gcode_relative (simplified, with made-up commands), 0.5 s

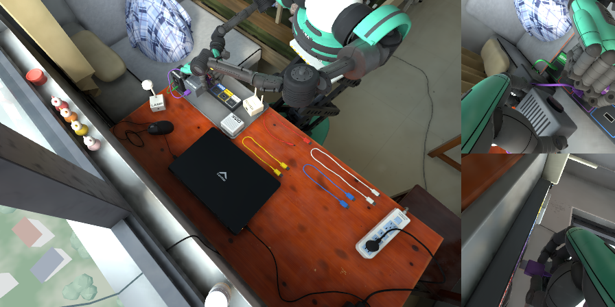R 486 -175 61, 90 24 -35, -24 97 4, 7, tips 17 31 107, 18 62 108, 6 45 63, -10 43 55, -22 42 51. L 540 -156 101, 11 3 -99, -5 100 2, 67, tips 30 -8 124, 19 -91 125, 3 -88 126, -14 -85 121, -28 -81 109. Base. Camera 734 516 878, -18 -37 -91, -87 50 -3

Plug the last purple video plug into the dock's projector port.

T1 G91 G1 X0.0 Y0.2 Z-4.8 A-0.1 B-0.5 C-0.5 S0.0
T2 G91 G1 X0.0 Y0.0 Z0.0 A0.0 B0.0 C0.0 S51.6
